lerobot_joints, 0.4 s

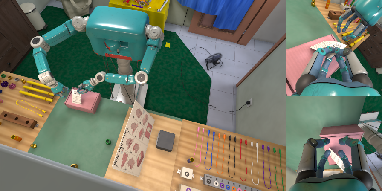R joints 53 64 -52 94 -95 84 91, 481 -335 143, 1 14 -99, -60 79 10, 35, tips 0 -24 123, 24 0 123, 0 24 123, -24 0 123. L joints 62 4 -72 84 16 -39 -146, 446 -223 159, 47 -76 -45, 1 -51 86, 0, tips 0 6 123, 6 0 122, 0 -6 122, -6 0 123. Torso joints 475. Base. Camera 957 350 1253, -46 -8 -88, -19 98 1
{"right_j1.pos": 53.2, "right_j2.pos": 64.1, "right_j3.pos": -52.0, "right_j4.pos": 94.3, "right_j5.pos": -94.9, "right_j6.pos": 83.7, "right_j7.pos": 90.8, "right_grip.pos": 28, "right_thumb_x.pos": 0.0, "right_thumb_y.pos": -24.3, "right_thumb_z.pos": 123.0, "right_index_x.pos": 23.7, "right_index_y.pos": 0.0, "right_index_z.pos": 122.5, "right_middle_x.pos": 0.0, "right_middle_y.pos": 24.2, "right_middle_z.pos": 122.6, "right_ring_x.pos": -23.7, "right_ring_y.pos": 0.0, "right_ring_z.pos": 122.5, "left_j1.pos": 61.6, "left_j2.pos": 4.2, "left_j3.pos": -72.1, "left_j4.pos": 83.6, "left_j5.pos": 15.7, "left_j6.pos": -39.4, "left_j7.pos": -145.9, "left_grip.pos": 0, "left_thumb_x.pos": 0.0, "left_thumb_y.pos": 5.9, "left_thumb_z.pos": 122.9, "left_index_x.pos": 5.9, "left_index_y.pos": 0.0, "left_index_z.pos": 121.8, "left_middle_x.pos": 0.0, "left_middle_y.pos": -6.2, "left_middle_z.pos": 122.2, "left_ring_x.pos": -6.0, "left_ring_y.pos": 0.0, "left_ring_z.pos": 123.3, "t1.pos": 474.6, "forward.pos": 0.0, "left.pos": 0.0, "turn_left.pos": 0.0}

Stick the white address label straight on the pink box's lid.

{"right_j1.pos": 53.8, "right_j2.pos": 63.0, "right_j3.pos": -52.5, "right_j4.pos": 94.6, "right_j5.pos": -96.0, "right_j6.pos": 84.0, "right_j7.pos": 95.1, "right_grip.pos": 23, "right_thumb_x.pos": 0.0, "right_thumb_y.pos": -21.1, "right_thumb_z.pos": 122.3, "right_index_x.pos": 20.4, "right_index_y.pos": 0.0, "right_index_z.pos": 121.9, "right_middle_x.pos": 0.0, "right_middle_y.pos": 20.1, "right_middle_z.pos": 122.1, "right_ring_x.pos": -20.5, "right_ring_y.pos": 0.0, "right_ring_z.pos": 122.0, "left_j1.pos": 59.5, "left_j2.pos": 3.7, "left_j3.pos": -73.1, "left_j4.pos": 84.1, "left_j5.pos": 15.6, "left_j6.pos": -39.9, "left_j7.pos": -144.6, "left_grip.pos": 0, "left_thumb_x.pos": 0.0, "left_thumb_y.pos": -10.2, "left_thumb_z.pos": 112.8, "left_index_x.pos": -19.1, "left_index_y.pos": 2.0, "left_index_z.pos": 102.3, "left_middle_x.pos": 0.0, "left_middle_y.pos": 14.3, "left_middle_z.pos": 107.7, "left_ring_x.pos": 17.0, "left_ring_y.pos": 3.0, "left_ring_z.pos": 107.3, "t1.pos": 474.6, "forward.pos": -0.1, "left.pos": 0.0, "turn_left.pos": 0.0}
